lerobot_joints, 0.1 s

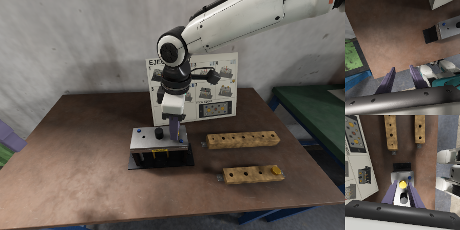R joints 129 3 -129 93 134 -61 162, 433 -10 154, 0 0 -100, -99 15 0, 36. L joints 120 80 -90 122 -68 112 -139, 318 356 259, 0 0 -100, -10 -100 0, 50. Torso joints 356. Base. Camera 151 0 507, 71 0 -71, 0 -100 0
{"right_j1.pos": 128.9, "right_j2.pos": 3.4, "right_j3.pos": -128.6, "right_j4.pos": 92.6, "right_j5.pos": 133.7, "right_j6.pos": -61.0, "right_j7.pos": 162.0, "right_grip.pos": 28, "left_j1.pos": 120.5, "left_j2.pos": 79.7, "left_j3.pos": -90.0, "left_j4.pos": 121.9, "left_j5.pos": -68.4, "left_j6.pos": 112.1, "left_j7.pos": -139.1, "left_grip.pos": 39, "t1.pos": 355.7, "forward.pos": 0.0, "left.pos": 0.0, "turn_left.pos": 0.0}

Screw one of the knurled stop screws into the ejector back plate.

{"right_j1.pos": 128.9, "right_j2.pos": 3.4, "right_j3.pos": -128.5, "right_j4.pos": 92.5, "right_j5.pos": 133.8, "right_j6.pos": -61.2, "right_j7.pos": 161.7, "right_grip.pos": 30, "left_j1.pos": 120.5, "left_j2.pos": 79.7, "left_j3.pos": -90.0, "left_j4.pos": 122.0, "left_j5.pos": -68.4, "left_j6.pos": 112.1, "left_j7.pos": -139.1, "left_grip.pos": 40, "t1.pos": 355.7, "forward.pos": -0.1, "left.pos": 0.0, "turn_left.pos": 0.0}
